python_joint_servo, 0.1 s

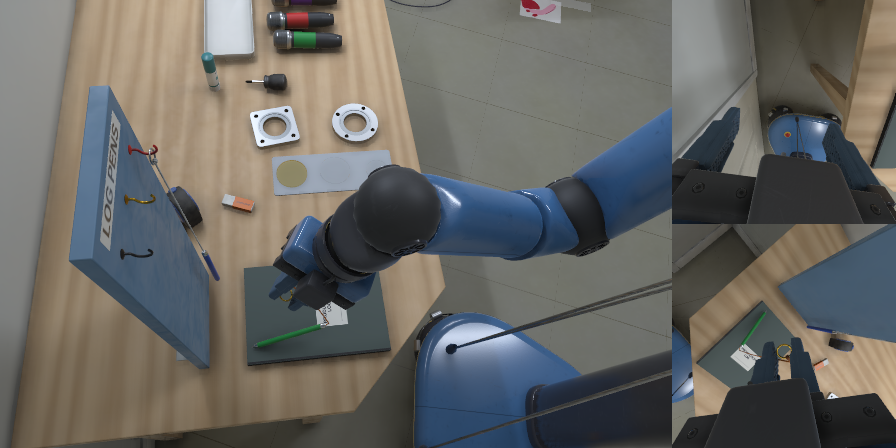R joints -23 20 108 -5 -102 -52, 574 -25 1105, 43 10 -90, 87 -31 38, 17. L joints 5 28 76 0 -104 -5, 597 260 982, 0 0 -100, 0 -100 0, 94. Torso joints 803. Camera 534 151 1683, -1 -43 -90, -99 -9 6
right.servo_j([-0.402, 0.349, 1.887, -0.081, -1.785, -0.911])
right.gripper.move(0.017)
left.servo_j([0.086, 0.486, 1.333, 0.000, -1.818, -0.087])
left.gripper.move(0.094)
torso.move(0.803)

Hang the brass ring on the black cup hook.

right.servo_j([-0.397, 0.427, 1.887, -0.093, -1.779, -0.617])
right.gripper.move(0.013)
